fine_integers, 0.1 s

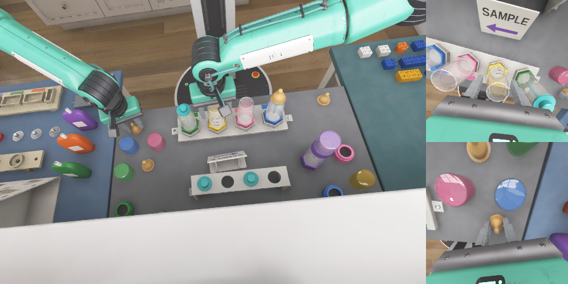R 423 -312 20, 0 0 -100, 26 -97 -1, 29. L 450 -38 92, 2 -1 -100, 8 -100 1, 63. Base. Camera 792 -22 672, -39 -5 -92, 9 99 -9
42312,-31167,1998,-31096,-4108,61,2852,44995,-3751,9179,31299,1186,258,6312,0,0,0

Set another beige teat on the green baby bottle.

42423,-30435,5058,-31093,-4099,55,2818,45193,-3788,12462,31300,1116,257,6312,-16,1,-3
